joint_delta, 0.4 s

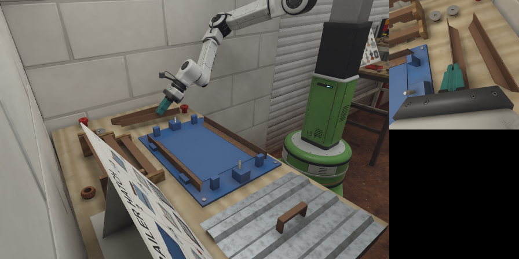R joints 73 77 -129 100 9 -37 -91, 891 -222 57, 70 -9 -71, -13 -99 0, 3. Torso joints 523. Base. Camera 1297 694 493, -47 -74 -48, -83 55 -4

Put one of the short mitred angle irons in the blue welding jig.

R503517504519508494502497 B500500500
